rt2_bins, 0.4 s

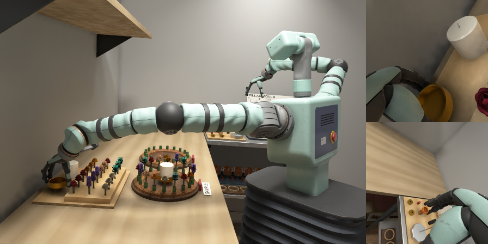R 456 -362 310, 0 0 -100, 100 0 0, 81, tips 13 -10 103, 18 89 104, 3 90 105. L 538 692 39, 0 0 -100, -91 -42 0, 70, tips 13 2 105, 20 -80 106, 5 -80 105. Base. Camera -383 1085 454, 67 -71 -20, -72 -69 7

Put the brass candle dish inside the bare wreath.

0 128 128 128 128 128 128 0 128 128 128 128 128 128 128 128 128 128 128 128 128 128 128 85 128 119 128 128 135 128 128 132 128 128 128 128
